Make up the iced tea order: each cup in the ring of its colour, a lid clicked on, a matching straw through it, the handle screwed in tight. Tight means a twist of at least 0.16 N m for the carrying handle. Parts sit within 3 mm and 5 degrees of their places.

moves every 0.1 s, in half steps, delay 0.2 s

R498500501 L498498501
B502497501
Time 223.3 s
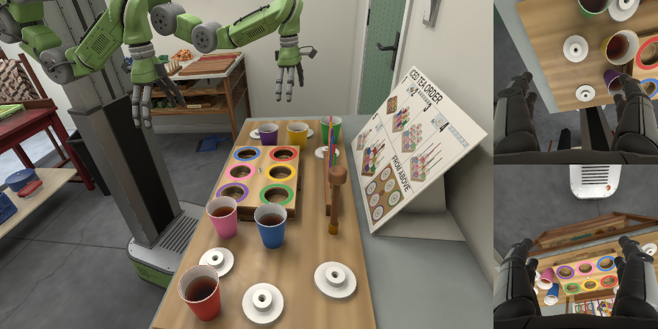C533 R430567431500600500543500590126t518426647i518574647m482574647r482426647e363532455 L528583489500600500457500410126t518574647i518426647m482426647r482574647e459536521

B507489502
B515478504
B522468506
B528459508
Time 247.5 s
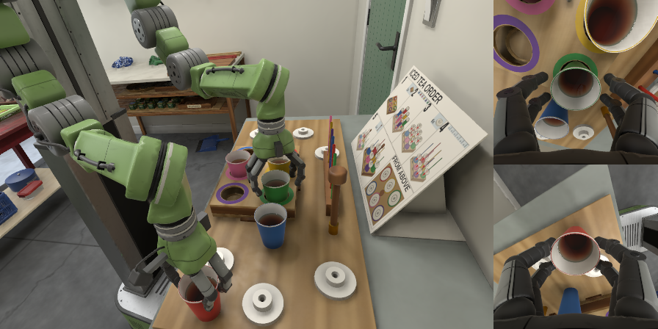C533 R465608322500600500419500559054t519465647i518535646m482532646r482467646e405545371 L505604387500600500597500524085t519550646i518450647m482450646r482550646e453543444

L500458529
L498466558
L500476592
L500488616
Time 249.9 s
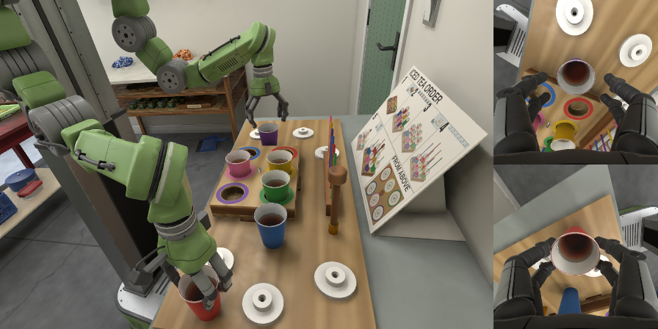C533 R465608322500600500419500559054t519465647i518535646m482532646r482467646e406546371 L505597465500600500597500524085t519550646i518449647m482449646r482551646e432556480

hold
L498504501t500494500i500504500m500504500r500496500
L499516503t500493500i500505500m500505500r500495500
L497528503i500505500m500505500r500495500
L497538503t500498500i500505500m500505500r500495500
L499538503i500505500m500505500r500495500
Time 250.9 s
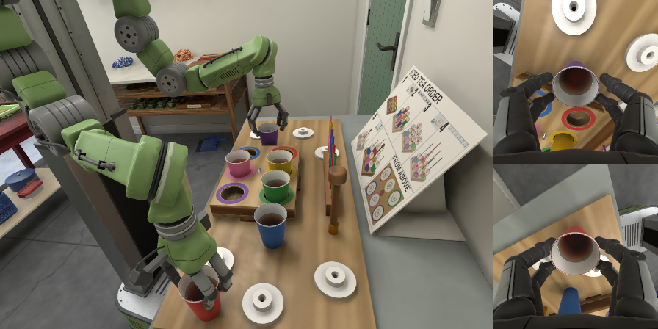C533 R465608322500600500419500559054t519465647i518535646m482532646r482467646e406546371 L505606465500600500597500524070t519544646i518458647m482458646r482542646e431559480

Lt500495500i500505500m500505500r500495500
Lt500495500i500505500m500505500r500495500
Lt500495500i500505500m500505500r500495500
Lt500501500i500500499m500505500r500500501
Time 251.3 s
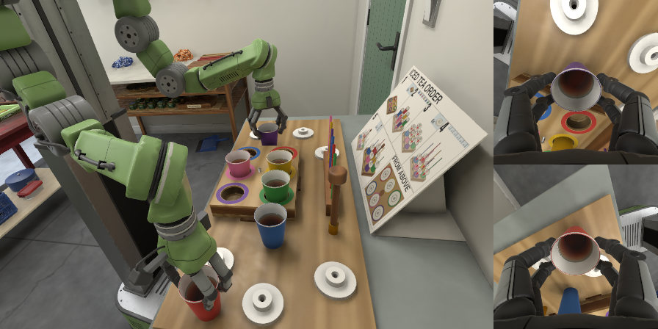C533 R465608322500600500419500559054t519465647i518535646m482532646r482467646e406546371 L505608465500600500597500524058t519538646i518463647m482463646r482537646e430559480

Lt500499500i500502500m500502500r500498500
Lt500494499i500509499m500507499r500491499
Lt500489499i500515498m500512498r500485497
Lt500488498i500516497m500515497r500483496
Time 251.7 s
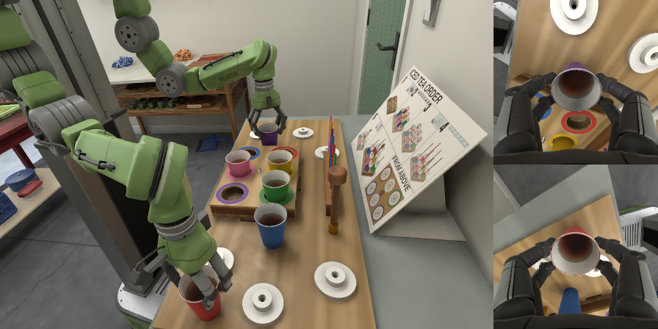C533 R465608322500600500419500559054t519465647i518535646m482532646r482467646e406546371 L505608465500600500597500524057t519537647i518464646m482466647r482536647e430559480

hold
Li500516497r500485497
hold
L497500499
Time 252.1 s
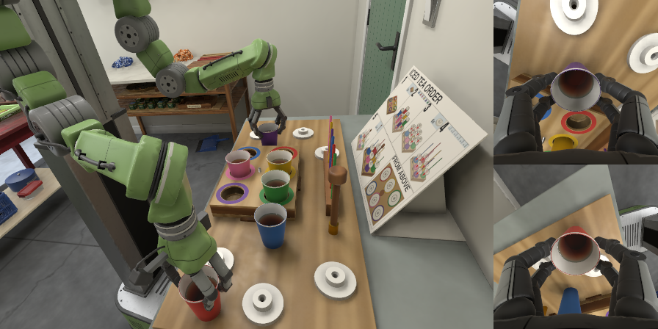C533 R465608322500600500419500559054t519465647i518535646m482532646r482467646e406546371 L505608465500600500597500524053t519534647i518465647m482468647r482533646e430559480

hold
hold
L498486501
L498472501
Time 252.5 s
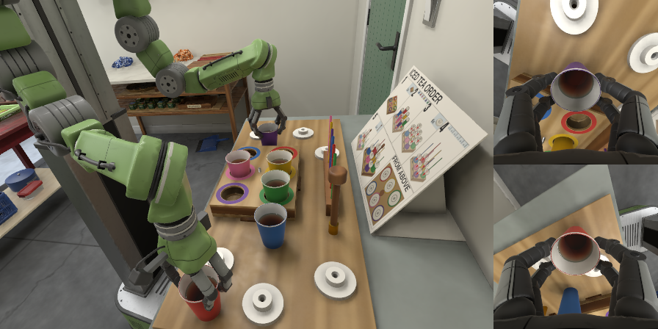C533 R465608322500600500419500559054t519465647i518535646m482532646r482467646e406546371 L505608465500600500597500524053t519534647i518466647m482468647r482533646e430559480

L498450496
L494434492
L489424481
L486424469
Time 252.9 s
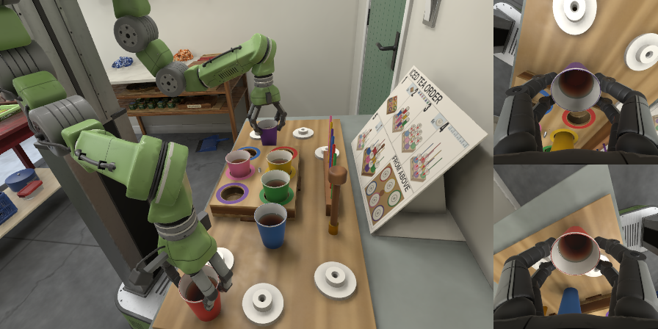C533 R465608322500600500419500559054t519465647i518535646m482532646r482467646e406546371 L504603464500600500597500524053t519534647i518466647m482468647r482533646e431558480

Re502502499 L480430456e505452491
L474438443
L469448431
L466458421
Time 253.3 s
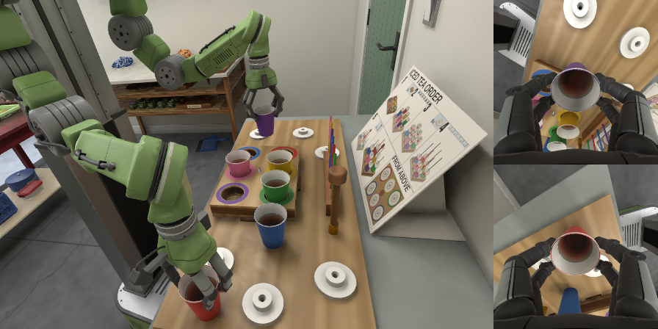C533 R465608322500600500419500559054t519465647i518535646m482532646r482467646e406546371 L502588458501600500597499524053t519534647i518466647m482468647r482533646e432551479

L463464414
L461472408
L457480405
L457484401
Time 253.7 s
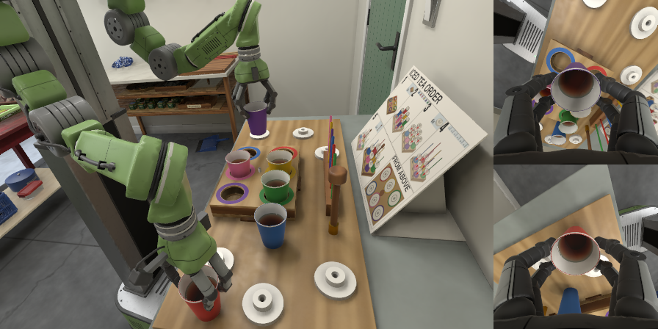C533 R465608322500600500419500559054t519465647i518535646m482532646r482467646e406546371 L495578442501600501597499524053t519534647i518466647m482468647r482533646e431543476

L457490399
L457496399
L457504401
L459514404
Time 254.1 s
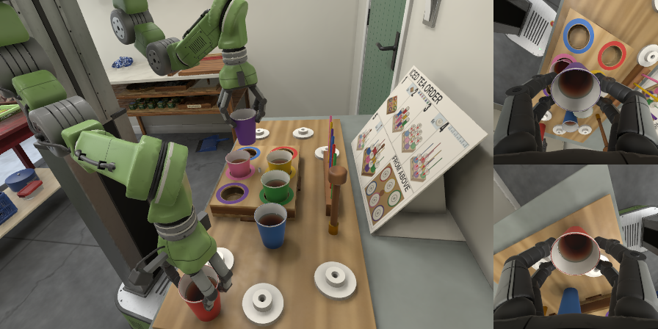C533 R465608322500600500419500559054t519465647i518535646m482532646r482467646e406546371 L487575421500600501597499524053t519534647i518466647m482468647r482533646e433538469

L462528416
L469538431
Rt499510498i501485497m501486497r501515497 L479548453
L488550473
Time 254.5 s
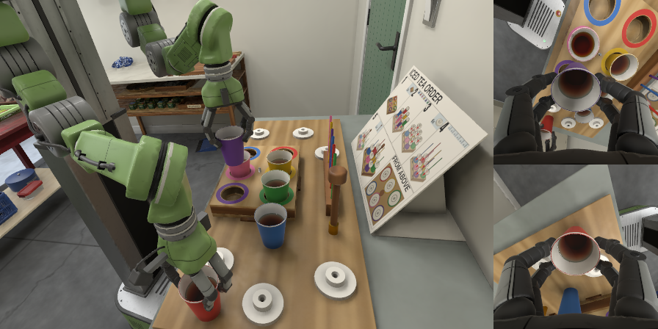C533 R465608322500600500419500559054t519465647i518535646m482532646r482467646e406546371 L478579400500600501597500524053t519534647i518466647m482468647r482533646e435538460

Ri501485497m501486497r501515497 L495540489
Ri501485497m501486497r501515497 L499526498
Ri501485497m501486497r501515497
L499502503
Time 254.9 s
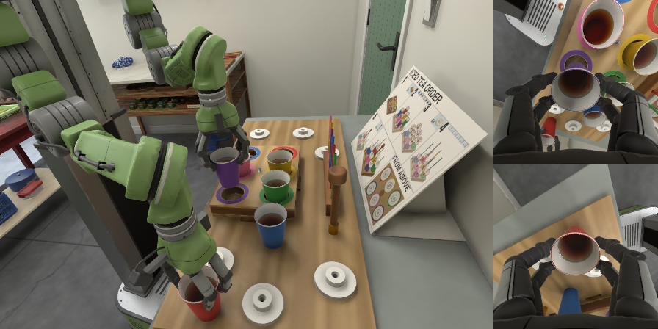C533 R465608322500600500419500559054t518465646i518535646m482532646r482467646e406546371 L475588393500600501597500524053t519534647i518466647m482468647r482533646e435542456

hold
hold
hold
hold
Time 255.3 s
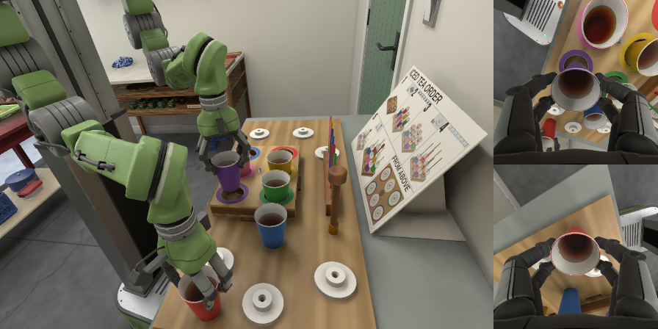C533 R465608322500600500419500559054t518465646i518535646m482532646r482467646e406546371 L475590392500600500597500524053t519534647i518466647m482468647r482533646e435542457

hold
hold
hold
L500498504
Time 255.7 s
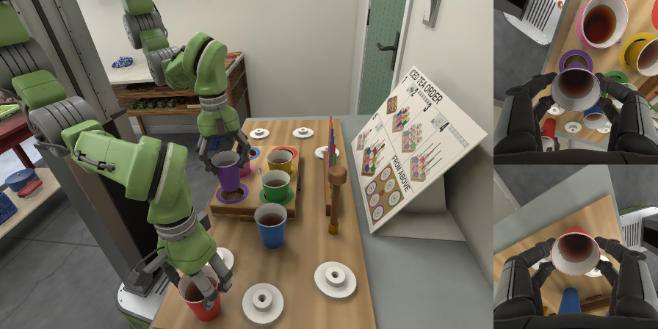C533 R465608322500600500419500559054t518465646i518535646m482532646r482467646e406546371 L475590392500600500597500524053t519534647i518466647m482468647r482533646e435542457

hold
hold
hold
L499508503
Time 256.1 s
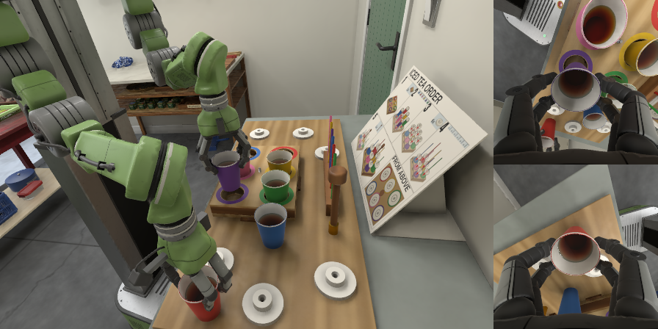C533 R465608322500600500419500559054t518465646i518535646m482532646r482467646e406546371 L475590393500600500597500524053t519534647i518466647m482468647r482533646e435543457

L498518501
L498530501
L498536501
L497538503
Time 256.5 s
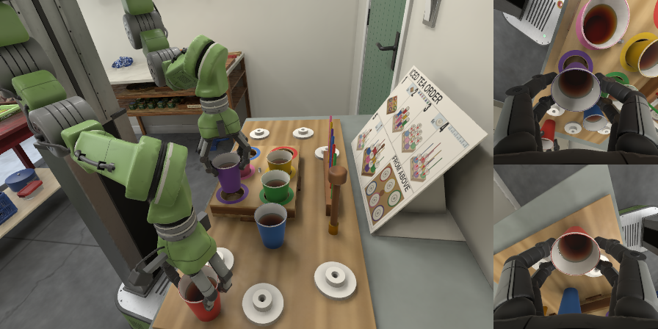C533 R465608322500600500419500559054t518465646i518535646m482532646r482467646e406546371 L475592393500600500597500524053t519534647i518466647m482468647r482533646e435543457

L497536503
L499532503
L499526503
L499518503
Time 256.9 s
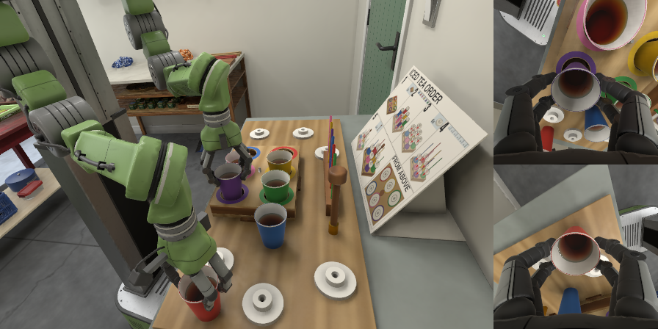C533 R465608322500600500419500559054t518465646i518535646m482532646r482467646e406546371 L475600392500600500597500524053t519534647i518466647m482468647r482533646e434546457

L499512503
L499508503
hold
hold
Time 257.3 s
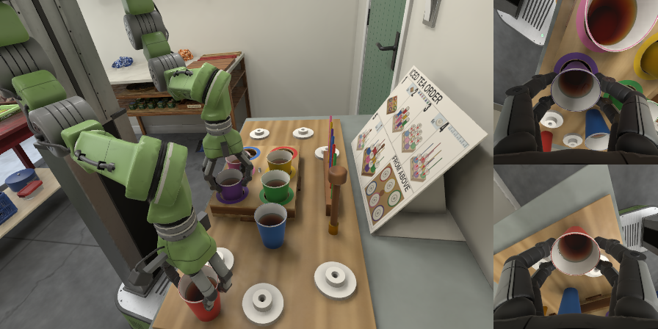C533 R465608322500600500419500559054t518465646i518535646m482532646r482467646e406546371 L475605392500600500597500524053t519534646i518465646m482468647r482533646e434547458

R500488500 L498504501t499493499i501512498m501511498r501489498
R499474503 L498504501500498500500t500497500i500504500m500504500r500496500
R500454504 Lt500501500i500499500m500499500r500501500
R501440508 Lt500501500i500499500m500499500r500501500
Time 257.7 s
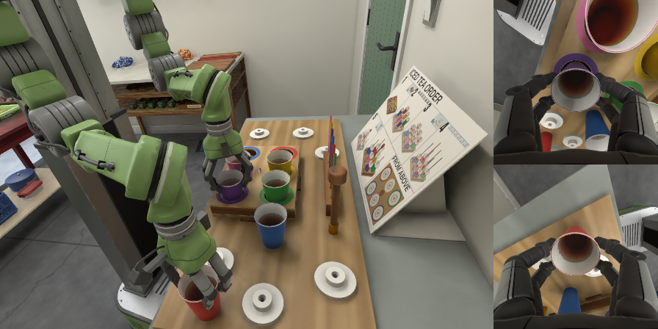C533 R465607322500600500419500559054t518465646i518535646m482532646r482467646e406546371 L475605393500600500597500524053t519534646i518465646m482468646r482533646e434547458

R504426514 L499502503t500502500i500498500m500498500r500502500
R508422523 Lt500502500i500498500m500498500r500503500
R513422534 Lt500505500i500495500m500493500r500506500
R517426543 Lt499508500i500492500m500491500r500509500
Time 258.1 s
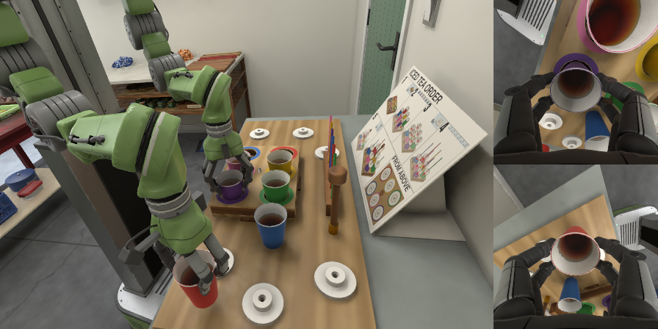C533 R466596323501600500419501559054t518465646i518535646m482532646r482467646e406543372 L475606392500600500597500525057t519537647i518463647m482466647r482534647e434547458

R521436556 L499494503t499506500i500494500m500492500
R526448567 L499488503i500497500
R532460580 L499476503
R536472589 L500464504500502500500
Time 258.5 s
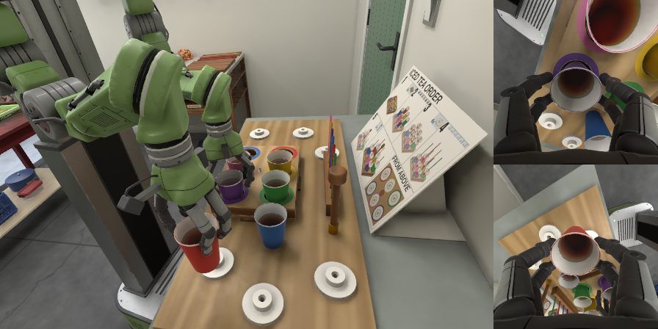C533 R469581332501600500419501559054t518465646i518535646m482532646r482467646e407537374 L475606392500600500597500525071t519544647i518456647m482458647r482542647e434547458

R541482596 L507458516
R543490599 L520458535500500500500
R542496602e518490525 L540470563500498500500e502496510
R542498604 L558480586
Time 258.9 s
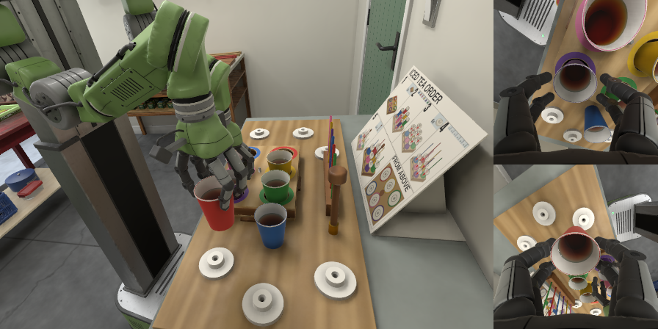C533 R477575349500600500419500559054t518465646i518535646m482532646r482467646e409535379 L476599394500600500597500524072t518544647i518456647m482456647r482544647e434546458

R542498604 L568490601500498500500
R542498604 L569496605
R542498604 L569498605502496499500
R542498604 L569500605502496499500
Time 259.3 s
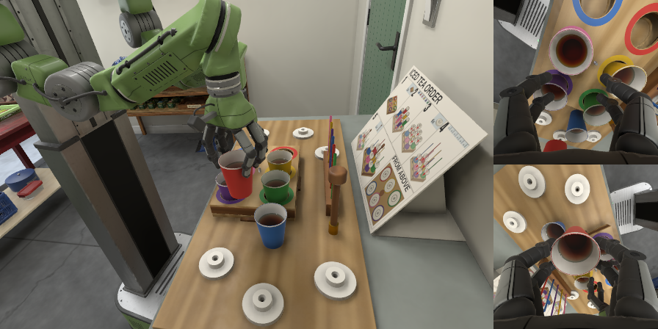C533 R486575371500600500419500559054t518465646i518535646m482532646r482467646e413534385 L487594410500600499597500525072t518544647i518456647m482456647r482544647e435546465

R542498604 L569500605
R543498606 L569500605502498499500
R543498606 L569502605502496499500
R544498607 L569504605502496499500
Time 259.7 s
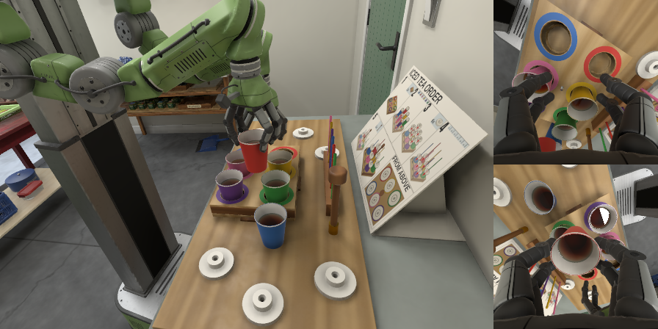C533 R495575393500600499419500559054t518465646i518535646m482532646r482467646e421533391 L502594432500600499596501527072t518544647i518456647m482456647r482544647e437547471

R545502605 L568508603501496497500
R545510605e529492526 L570510602501496497500e546506519
R541522600 L569516600
R536534589 L567522599502498499500
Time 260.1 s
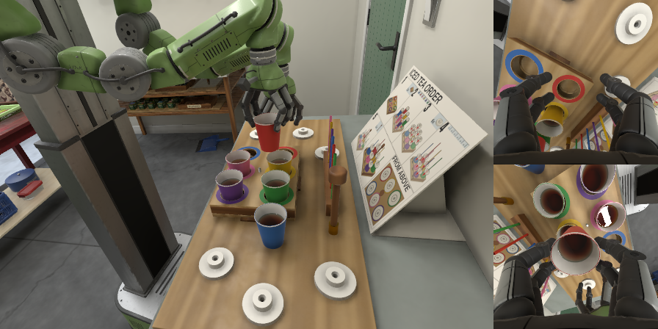C533 R505575415499600499419500559054t518465646i518535646m482532646r482467646e432531401 L517596454499600499595501530072t518544647i518456647m482456647r482544647e444547475

R530544566 L562532593
R517552538 L554544581503498497500
R506544517 L540550559503498497500
R500528504 L525548537
